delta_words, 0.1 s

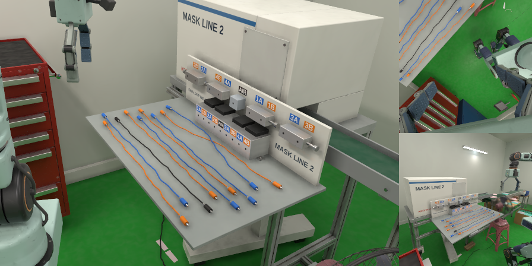R -275 312 864, -2 100 0, 6 0 -100, 138. Base. Camera 696, 2 48 88, 100 -5 0

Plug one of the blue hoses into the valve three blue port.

R away 1 tipaway 0 B504512505
